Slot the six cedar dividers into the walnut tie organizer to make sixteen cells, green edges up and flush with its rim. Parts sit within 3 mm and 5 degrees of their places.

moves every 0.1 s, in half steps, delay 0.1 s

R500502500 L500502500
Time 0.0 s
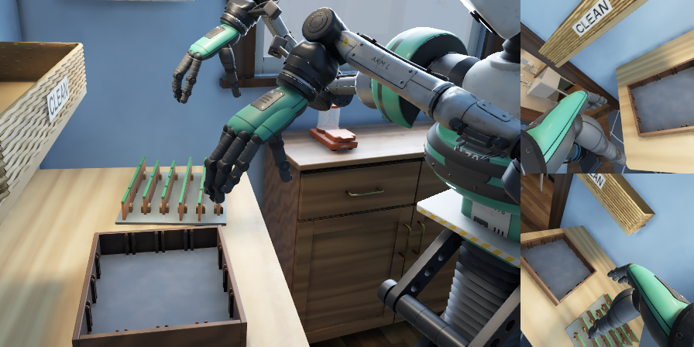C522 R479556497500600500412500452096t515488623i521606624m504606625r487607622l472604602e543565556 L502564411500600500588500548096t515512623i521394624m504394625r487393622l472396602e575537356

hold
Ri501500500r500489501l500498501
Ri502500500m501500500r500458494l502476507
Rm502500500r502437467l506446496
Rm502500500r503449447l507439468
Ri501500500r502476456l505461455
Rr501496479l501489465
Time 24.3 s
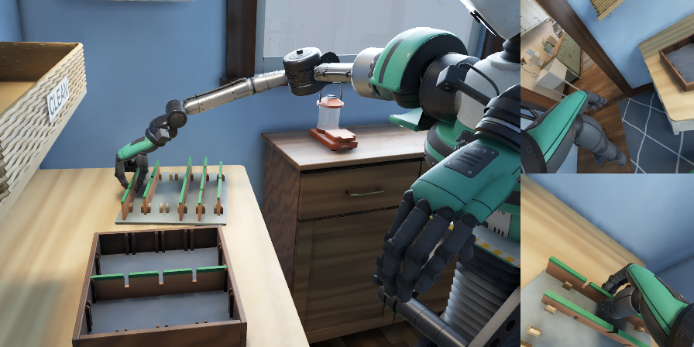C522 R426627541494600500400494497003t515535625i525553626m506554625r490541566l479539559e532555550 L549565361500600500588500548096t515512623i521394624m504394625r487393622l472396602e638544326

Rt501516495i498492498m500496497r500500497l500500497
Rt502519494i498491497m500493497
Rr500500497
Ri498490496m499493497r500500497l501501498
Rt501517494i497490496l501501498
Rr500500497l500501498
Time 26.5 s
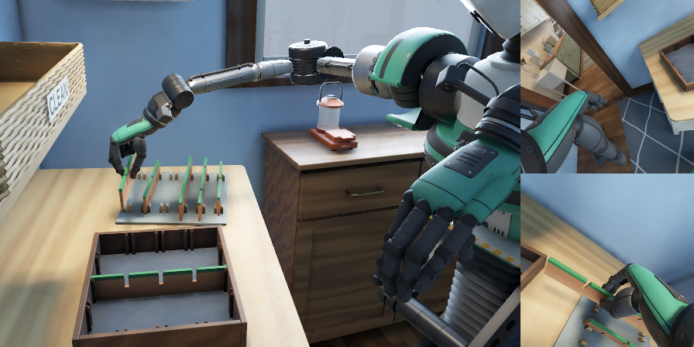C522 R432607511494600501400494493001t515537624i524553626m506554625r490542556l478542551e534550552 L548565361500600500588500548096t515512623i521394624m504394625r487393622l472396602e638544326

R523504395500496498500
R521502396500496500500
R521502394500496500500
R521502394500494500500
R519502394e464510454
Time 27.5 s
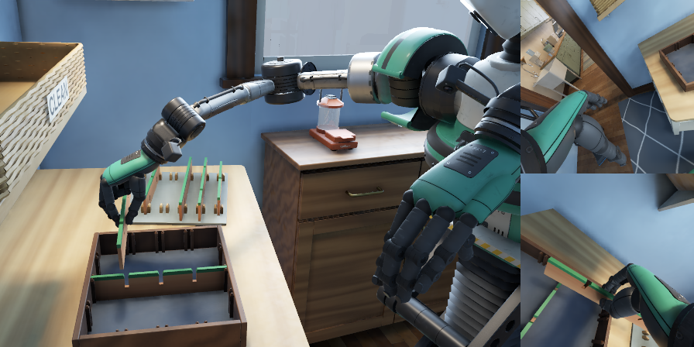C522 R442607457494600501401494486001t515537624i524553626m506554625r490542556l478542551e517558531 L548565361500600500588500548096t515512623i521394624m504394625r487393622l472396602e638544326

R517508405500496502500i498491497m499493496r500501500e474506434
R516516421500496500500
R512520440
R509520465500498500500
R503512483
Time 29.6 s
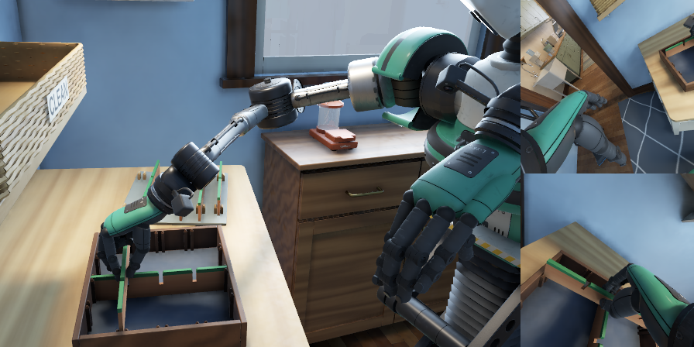C522 R448618431490599497401489487001t514537624i524552626m506554625r490543556l478542551e513566514 L548565361500600500588500548096t515512623i521394624m504394625r487393622l472396602e638543326

hold
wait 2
Rt502520492i497490496m500491496
R500504500t504528487i496486493m499487493
R500506500t504530486i496485493
R500510500t504531486i496484493m499486492
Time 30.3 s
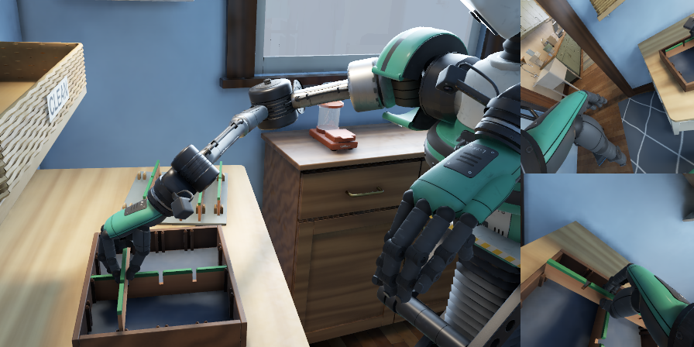C522 R448619431490599497401489487000t514538624i523552626m505553625r490543556l478542551e513566514 L548565361500600500588500548096t515512623i521394624m504394625r487393622l472396602e638543326

R500512500
R500514502
R501516504i500482492
R499516504
R499516504
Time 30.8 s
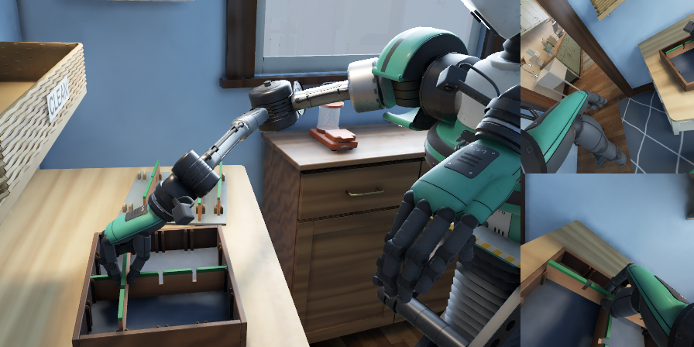C522 R448622431490599497401489487000t513538624i523552626m502553625r490543556l478542551e513567514 L549565361500600500588500548096t515512623i521394624m504394625r487393622l472396602e638543326

R500514500i494486494
R500514500
R500514500
R500514502t504531485i498483492
R500516502e498494500
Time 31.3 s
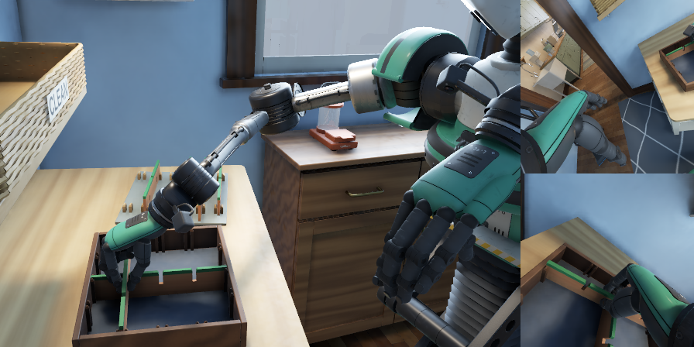C522 R448625431490599497401489487000t513538624i520552626m502553625r490543556l478542551e513568514 L549565361500600500588500548096t515512623i521394624m504394625r487393622l472396602e638543326

R498516502
R498518502i502482492
R498516502
R500510502t503530486
R500504502i498484493
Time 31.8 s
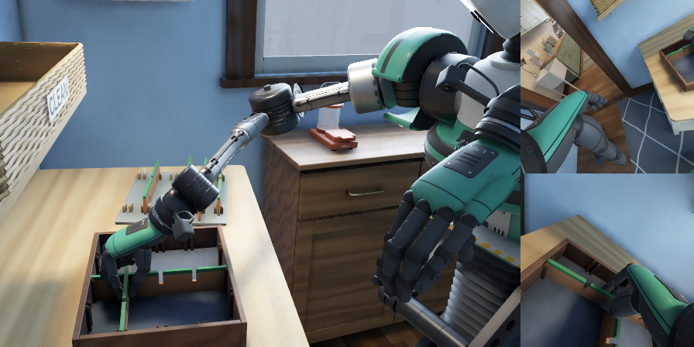C522 R448628431490599497401489487000t514537624i522552626m502553625r490543556l478542551e513569513 L548565361500600500588500548096t515512623i521394624m504394625r487393622l472396602e638543326

hold
hold
Rt500518494i499491497m502491496
R500502500t500502500i500499500m500499500
R500500500t500499500i500501500m500501500
R500498500t500499499i499501499m499501499
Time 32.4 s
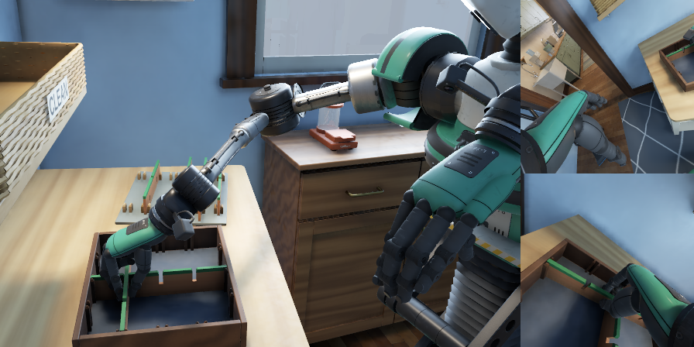C522 R448628431490599497401489487002t514536625i524553626m503554625r490543556l478542551e513569513 L549565361500600500588500548096t515512623i521394624m504394625r487393622l472396602e638543326

R500488500t500499499i500504500m499502499
R498474500t500498500i500503500m499503500
R498446502t501493500i500511500m500509500r500499502l500499501
R501428504t501494500i500508499m502511500r500498506l501498505
R505436513t501497499i500506499m503507500r500499505l500498504
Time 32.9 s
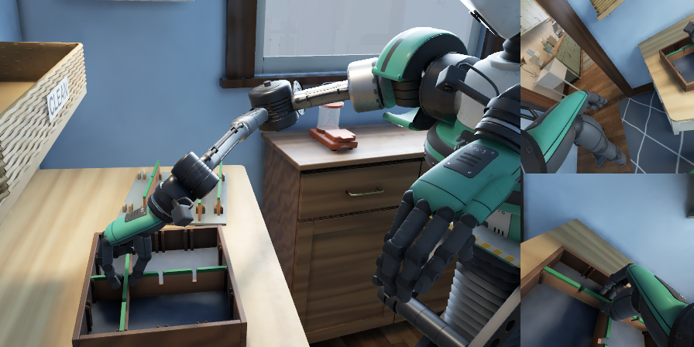C522 R448620432489599497401489487014t514531625i523560626m502560625r490542557l478541551e513567514 L548565361500600500588500548096t515512623i521394624m504394625r487393622l472396602e638543326

R506460527t501500500m503501501r500499503l500500504
R510484549500502498500t500501500m503498500r500500502l500499504
R513496573m502498500r500500502l501499504e520476565
R520502594502502498500t500501500r500500502e529472582
R522502606502502498500r500500502e539466588
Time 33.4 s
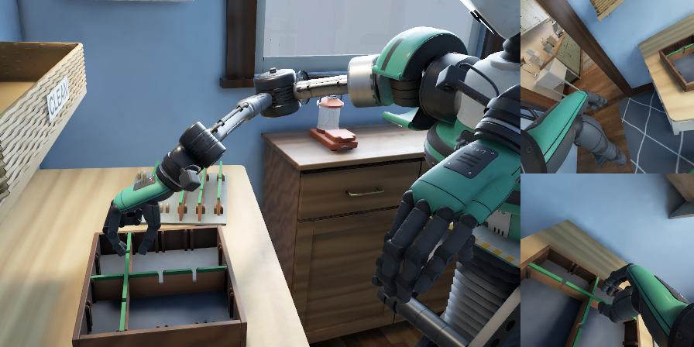C522 R450612444490599497401490488018t515530624i523564625m506564625r490541563l478539558e515562524 L548565361500600500588500548096t515512623i521394624m504394625r487393622l472396602e638543326

R523504612502504498500r500500502l500500501
R522502614r500500502
R524504614502504498500
R524504614r500499501
R523502612501502496500
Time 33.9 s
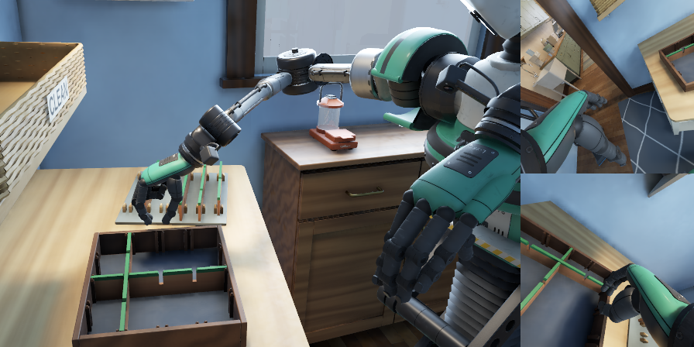C522 R456612472491600498401491491018t515530624i523564625m506563625r490541565l478539560e528554546 L548565361500600500588500548096t515512623i521394624m504394625r487393622l472396602e638544326

R522502614501502496500
R521502612500504498500
R522504614500504498500
R523504612
R521504612502502498500
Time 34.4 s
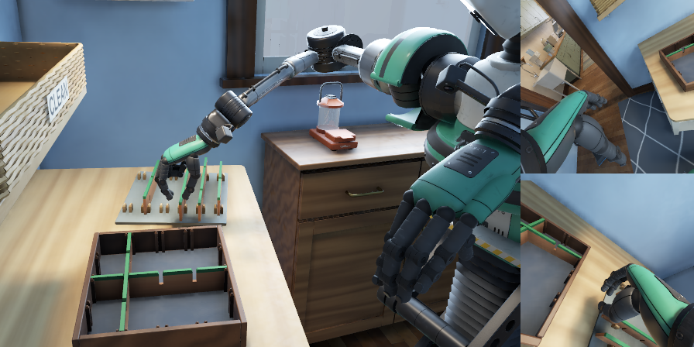C522 R462612502493600498401492493018t515530624i523564625m506563625r490540566l478539560e546542561 L548565361500600500588500548096t515512623i521394624m504394625r487393622l472396602e638544326

R521504612502504498500e570462522
R522508614e567466517
R521512610500504498500
R522518604
R518522584502502498500
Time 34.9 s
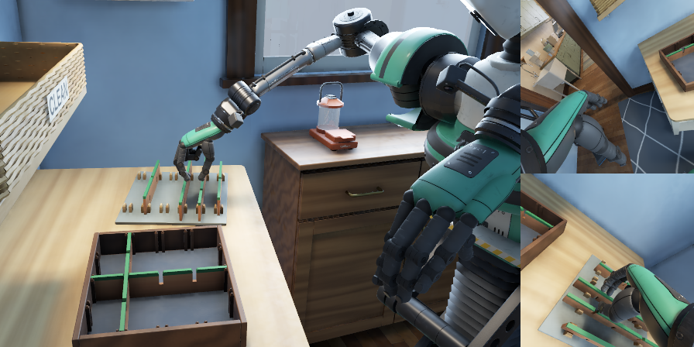C522 R468613531494600499400494496018t515530624i523564625m506563625r490540566l478539560e563532566 L549565361500600500588500548096t515512623i521394624m504394625r487393622l472396602e638544326

R513522563502502498500
R506516538
R504510520
R501506506
hold
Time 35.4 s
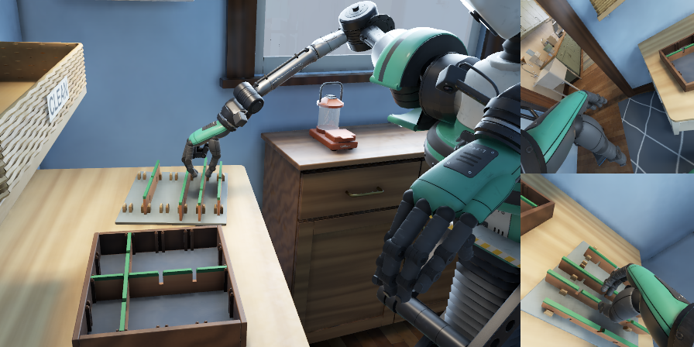C522 R470617543495600500400495497018t515530624i523564625m506563625r490540566l478539560e566529566 L548565361500600500588500548096t515512623i521394624m504394625r487393622l472396602e638544326

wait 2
R500514500
R500526500
R498538502
R498540500
R500536500
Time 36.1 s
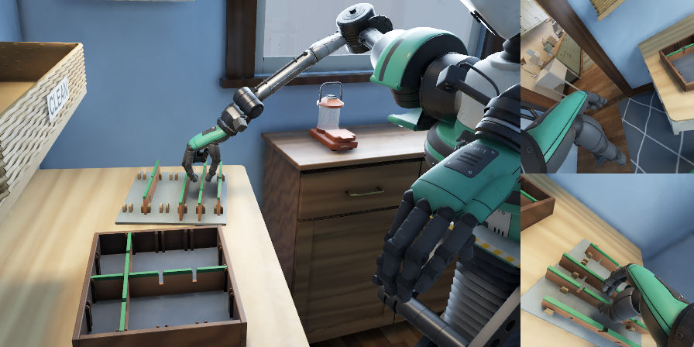C522 R470621543495600500400495497018t515530624i523564625m506563625r490540566l478539560e565531566 L549565361500600500588500548096t515512623i521394624m504394625r487393622l472396602e638544326

R502530498t500502500i501498500m500498500
R502522500t500504500i501496500m500496500
R502516500t500504500m500495500
R500510500t500504500i500495500m500495500
Rt500504500i500495500m500495500
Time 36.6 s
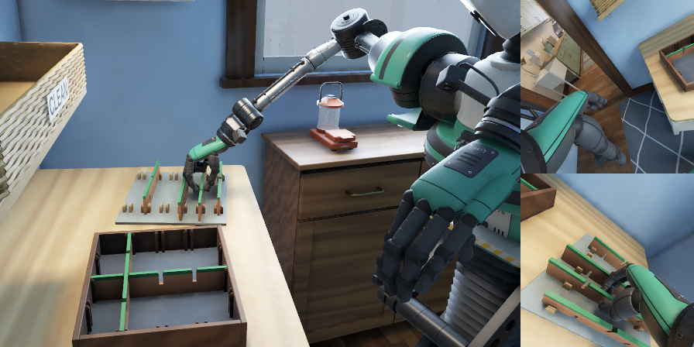C522 R470627543495600500400495497011t515534624i524560625m506560625r490540566l478539560e562533566 L549565361500600500588500548096t515512623i521394624m504394625r487393622l472396602e638544326

Rt500504500i500495500m500495500
Rt500504500i500495500m500495500
Rt500499500i500495500m500499500
Rt500503499i499499499m500498499
Rt501511496i498497498m499496497r500500498l501500499
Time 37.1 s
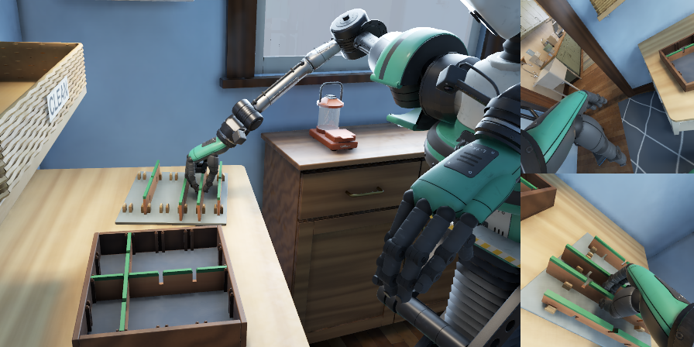C522 R470627543495600500400495497003t515536625i524554626m507554626r490540566l478539560e562534566 L549565361500600500588500548096t515512623i521394624m504394625r487393622l472396602e638544326

Rt502518494i498495498m499493497r500500497l501500497
Rt502519493i498493497m499492496
Rt502517494r500500497l501500497
R500504500r500500497l501501497
hold
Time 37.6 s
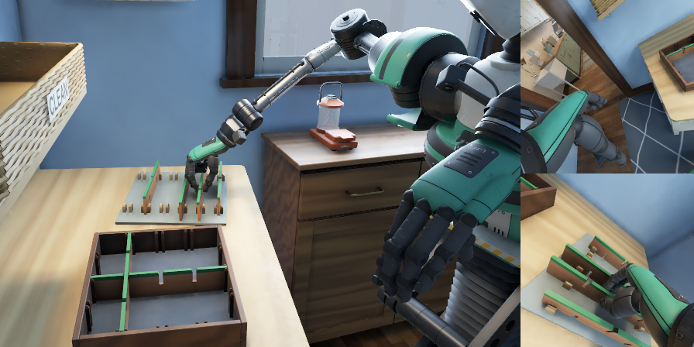C522 R470627543495600500400495497001t515538624i523554625m506554625r490540563l479539557e562534566 L549565361500600500588500548096t515512623i521394624m504394625r487393622l472396602e638544326

Rr500500497l500500498
Rl500500498
R500500500r500501497l500500498
R502492500
R502472500
R502448498r500501499l500501499e527472501
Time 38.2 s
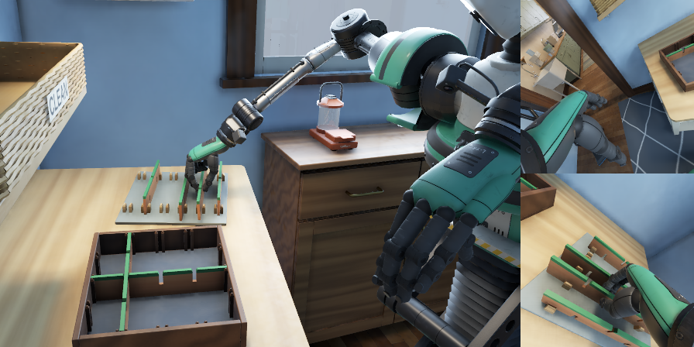C522 R470627543495600500400495497001t515538624i523554625m506554625r490541558l479540552e563533566 L548565361500600500588500548096t515512623i521394624m504394625r487393622l472396602e638544326

R501430496e535466501
R501422494
R502434481t501516494r499501499l500501499
R504460460500498500500
R505482436
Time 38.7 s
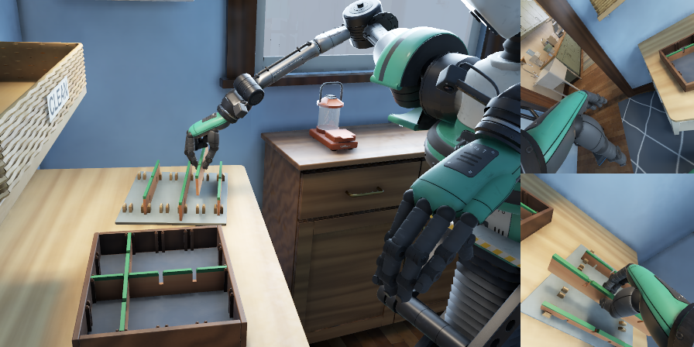C522 R470611542495600500400495497001t515538624i523554625m506554625r490541557l478541552e569527566 L549564361500600500588500548096t515512623i521394624m504394625r487393622l472396602e638543326

R505496415500496500500
R506500399
R508504390500496500500
R509502386500494502500
R509502386502494502500
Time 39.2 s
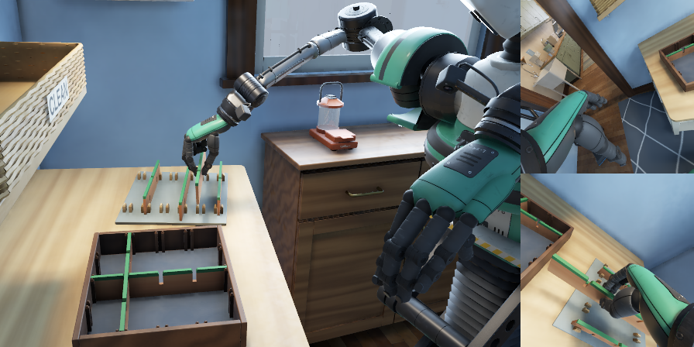C522 R471607520495600500400495494001t515538624i523554625m506554625r490542556l478541551e564530566 L548565361500600500588500548096t515512623i521394624m504394625r487393622l472396602e638543326

R509502386502494502500
R509504384500496500500
R509504386500496500500
R507502386500496500500
R509502386500494502500
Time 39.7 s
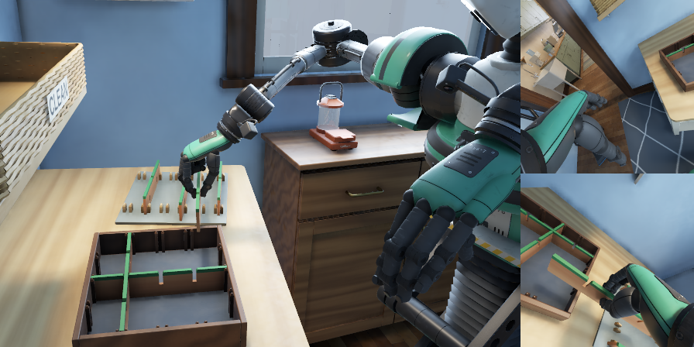C522 R473607490494600501401494490001t515538624i523554625m506554625r490542556l478541551e547540561 L548565361500600500588500548096t515512623i521394624m504394625r487393622l472396602e638543326

R509502386500494502500
R509502386500494502500
R507500386e427552425
R507502388500496500500e432542418
R506506392500496502500e439536413
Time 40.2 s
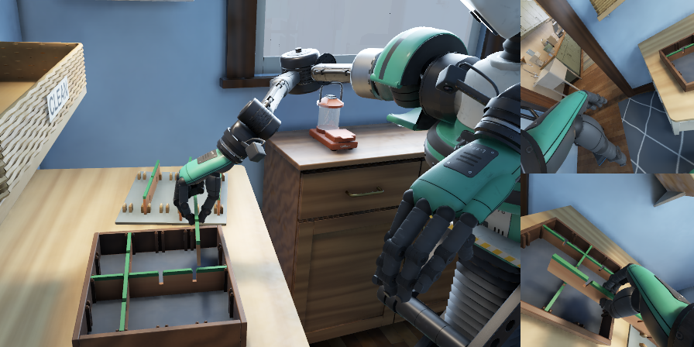C522 R475607460493600501401493485001t515538624i523554625m506554625r490542556l478541551e528555546 L548565361500600500588500548096t515512623i521394624m504394625r487393622l472396602e638543326

R507514405500496502500
R506520423500496502500
R504520448
R503518473500498500500
R502510489
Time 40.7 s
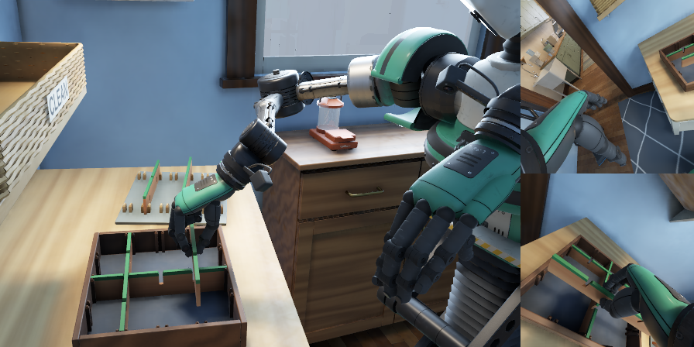C522 R477610438493600501402493482001t515538624i523554625m506554625r490542556l478541551e517564528 L548565361500600500588500548096t515512623i521394624m504394625r487393622l472396602e638543326

hold
R500502500
hold
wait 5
R502510502500498502500
R506518501501498504500
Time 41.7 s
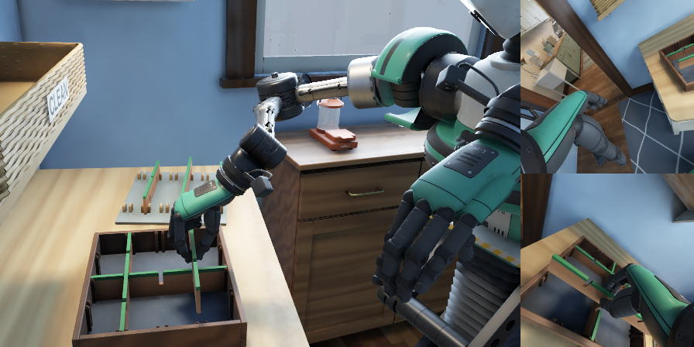C522 R477611437493600501402493482001t515538624i523554625m506554625r490542556l478541551e517565526 L548565361500600500588500548096t515512623i521394624m504394625r487393622l472396602e638543326

R506522499
R502520500t500516494m499491495r500501500
R500518500
R500518500
R500518500
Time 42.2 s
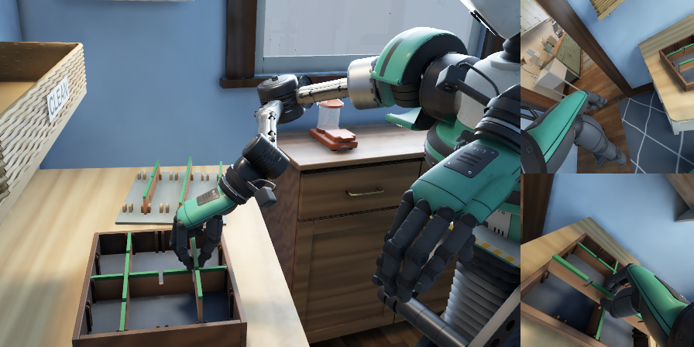C522 R477615437491600501402491481001t514538624i523554625m505554625r490542556l478541551e517567527 L548565361500600500588500548096t515512623i521394624m504394625r487393622l472396602e638543326

R500518500
R500512500
hold
hold
Rt501519493i499492497m500490495
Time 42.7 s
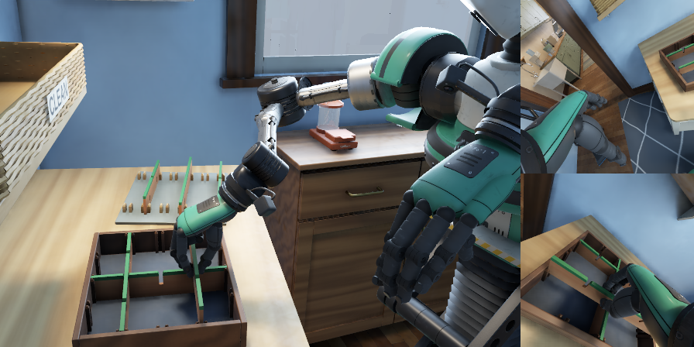C522 R477619437491600501402491481001t514538624i523554625m505554625r490543556l478541551e518568526 L548565361500600500588500548096t515512623i521394624m504394625r487393622l472396602e638543326

R500502500t502527487i498488495m500486492
R500502500498500500500t503529487i498487495m500485492
R500502500496500499500
R498504502491500498500
R500508502
R500512502
